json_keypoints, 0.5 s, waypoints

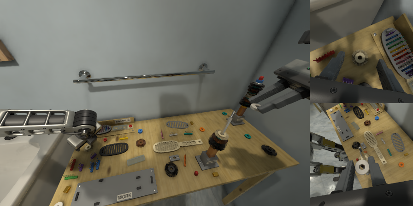R 411 -205 1081, -7 67 -74, 100 10 0, 28. L 349 389 821, 13 48 -87, 97 -26 0, 65. Base. Camera 126 18 1247, 80 17 -58, 21 -98 0
{"right": {"points": [418.6, -285.4, 1169.6, 386.9, -207.6, 1080.6, 434.6, -202.9, 1080.7]}, "left": {"points": [332.9, 331.1, 924.4, 389.7, 378.3, 820.7, 307.7, 400.2, 820.5]}, "base": [0.0, 0.0, 0.000]}

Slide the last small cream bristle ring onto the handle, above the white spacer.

{"right": {"points": [412.8, -235.7, 1168.1, 384.5, -157.7, 1078.8, 427.3, -153.7, 1079.0]}, "left": {"points": [337.2, 343.1, 888.7, 387.3, 392.0, 784.9, 318.8, 410.4, 784.8]}}
